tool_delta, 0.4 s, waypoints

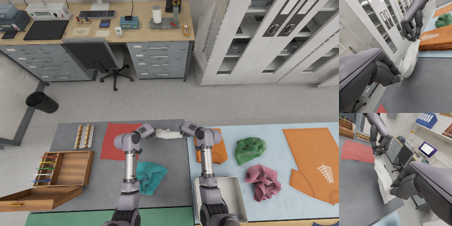R 83 808 225, -21 98 4, -74 -18 64, 0, tips 15 38 125, 21 51 126, 5 51 125, -12 43 56, -28 40 51. L -102 811 215, 22 97 5, -65 19 -74, 0, tips 14 -38 125, 21 -51 126, 5 -51 125, -12 -43 56, -28 -40 51. Base. Camera 1777, 0 91 41, 100 0 0

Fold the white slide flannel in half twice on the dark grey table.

R473537450495497500500t503529487i499485494m500489494r500499500l500499501 L473462448504498498500t504471487i499516493m500511494r500500500l500501501 B500500500
